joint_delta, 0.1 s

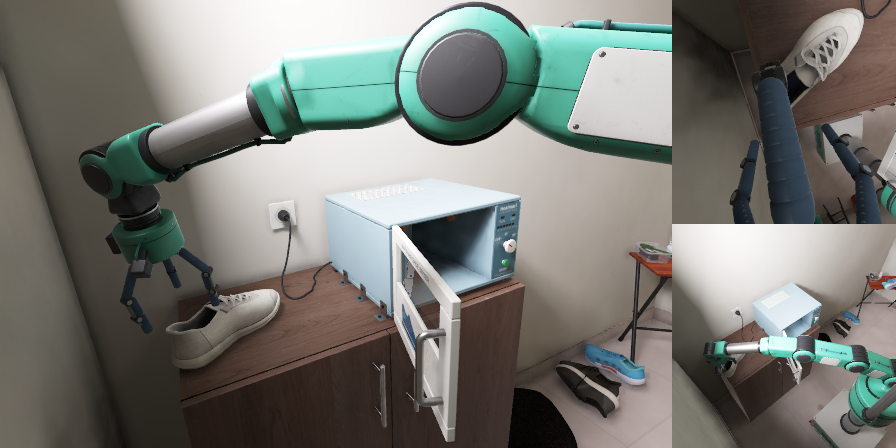R joints -45 64 5 35 -14 74 17, 811 689 143, 19 -13 -97, 51 -83 21, 128. Torso joints 287. Camera 116 638 486, 88 -38 -30, -41 -91 -7

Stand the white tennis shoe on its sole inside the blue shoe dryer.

R499502502500499491499501
